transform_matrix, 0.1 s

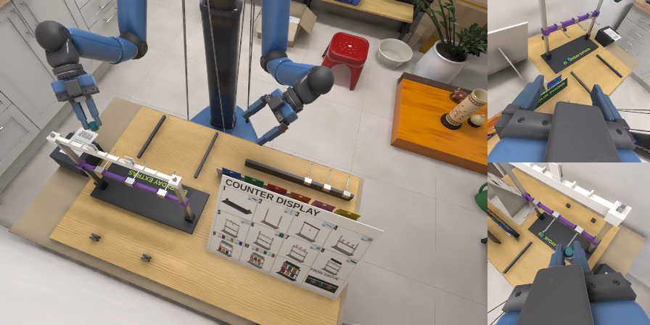R 610 -200 1140, 60 40 -70, 59 -81 4, 21. L 508 238 1113, 46 -69 -56, -83 -55 0, 94. Base. Camera 985 257 1763, -48 -4 -88, -18 98 5
right matrix: 0.547 0.589 0.595 0.610 0.432 -0.807 0.402 -0.200 0.717 0.038 -0.696 1.140; gripper: 0.021
left matrix: 0.306 -0.833 0.461 0.508 -0.466 -0.553 -0.691 0.238 0.830 -0.004 -0.557 1.113; gripper: 0.094
base: 0.000 0.000 0.000

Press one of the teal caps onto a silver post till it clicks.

right matrix: 0.557 0.582 0.593 0.636 0.426 -0.813 0.397 -0.213 0.713 0.031 -0.701 1.181; gripper: 0.000
left matrix: 0.306 -0.833 0.461 0.508 -0.466 -0.553 -0.690 0.238 0.830 -0.004 -0.558 1.112
